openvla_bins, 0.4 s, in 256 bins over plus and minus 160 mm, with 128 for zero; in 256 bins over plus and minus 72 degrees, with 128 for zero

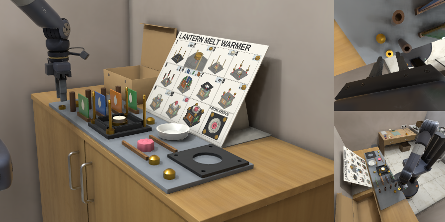R -354 -50 1404, 0 96 29, 47 26 -84, 38. Base. Camera 414, 1 -96 -29

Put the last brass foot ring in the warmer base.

127 143 132 128 128 128 88 128 128 128
